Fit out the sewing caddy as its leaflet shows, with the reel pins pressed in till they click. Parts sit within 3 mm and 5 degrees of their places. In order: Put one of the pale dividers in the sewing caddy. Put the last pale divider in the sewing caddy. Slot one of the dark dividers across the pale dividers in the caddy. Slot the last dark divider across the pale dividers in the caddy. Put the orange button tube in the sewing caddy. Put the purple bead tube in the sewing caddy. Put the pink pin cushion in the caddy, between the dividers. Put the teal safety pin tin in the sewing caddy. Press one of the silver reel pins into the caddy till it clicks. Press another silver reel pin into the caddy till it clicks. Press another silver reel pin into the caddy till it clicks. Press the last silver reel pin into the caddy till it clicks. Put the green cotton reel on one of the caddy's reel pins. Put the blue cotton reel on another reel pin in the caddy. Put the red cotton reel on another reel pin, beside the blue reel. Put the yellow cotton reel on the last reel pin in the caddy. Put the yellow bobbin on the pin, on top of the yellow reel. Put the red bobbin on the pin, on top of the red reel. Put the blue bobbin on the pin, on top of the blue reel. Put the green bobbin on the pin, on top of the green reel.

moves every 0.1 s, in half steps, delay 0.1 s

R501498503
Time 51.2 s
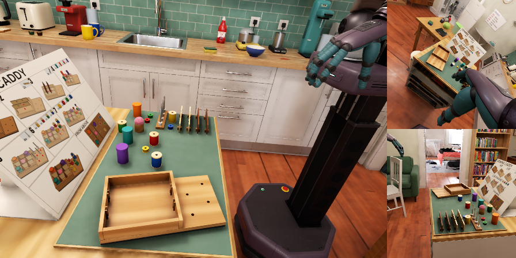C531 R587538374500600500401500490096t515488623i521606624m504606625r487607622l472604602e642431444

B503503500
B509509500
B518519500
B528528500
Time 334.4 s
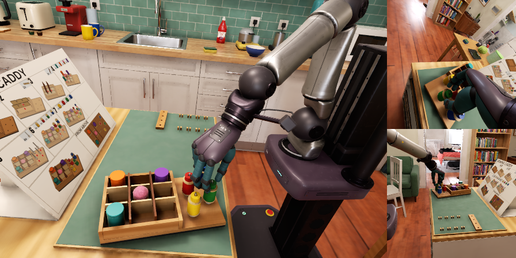C531 R519592344500600500426500433029t515525624i524569626m506568625r490540563l478540556e597501417

R484444509500514500500
R461442518500526500500r500500501
R436450527500534500500
R413464535500540500500
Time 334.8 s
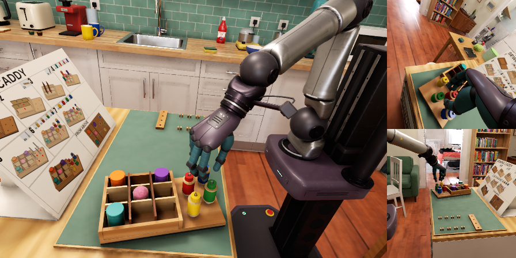C531 R515584346500600501420500440028t515525624i524568626m506568625r490540566l479539559e600501417

R399478541500542500500
R392486545499544502500
R390492545499544502500
R392494545499544502500
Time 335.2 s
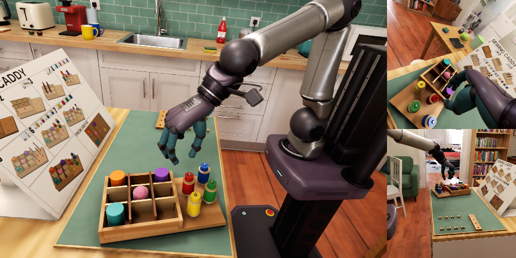C531 R499580352500600500408500460028t515525624i524568626m506568625r490540566l479539559e593502416

R399496541500542500500
R411496539502536501500
R427496531502530501500
R448496525501522503500
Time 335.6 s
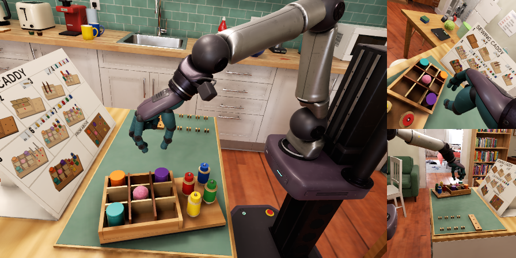C531 R482580358501600500402501482028t515525624i524568626m506568625r490540566l479539559e582505413

R472498514
hold
hold
hold
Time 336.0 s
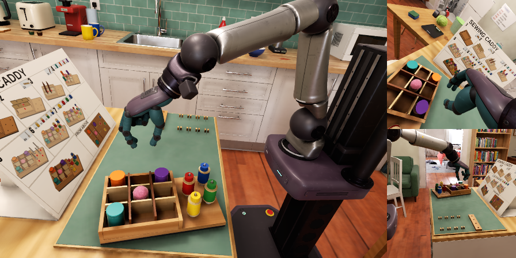C531 R477579361500600501401500489028t515525624i524568626m506568625r490540566l479539559e578506412

hold
hold
hold
hold
R502498501
hold
hold
R504498502
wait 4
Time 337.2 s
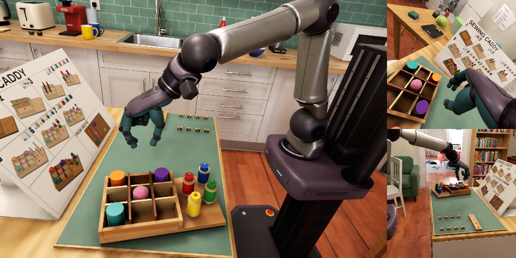C531 R477579360500600501401500489028t515525624i524568626m506568625r490540566l479539559e578506412

hold
hold
hold
hold
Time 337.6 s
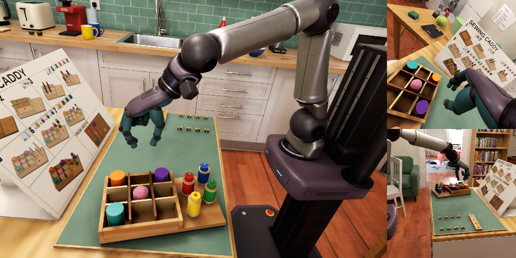C531 R477579360500600501401500489028t515525624i524568626m506568625r490540566l479539559e578506412

hold
hold
hold
hold
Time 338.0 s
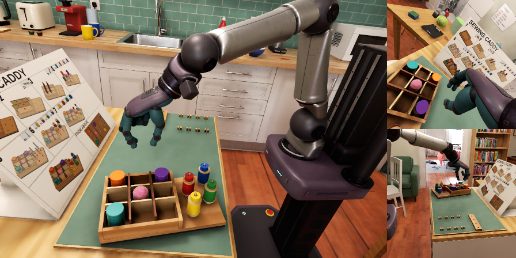C531 R477579360500600501401500489028t515525624i524568626m506568625r490540566l479539559e578506412

done
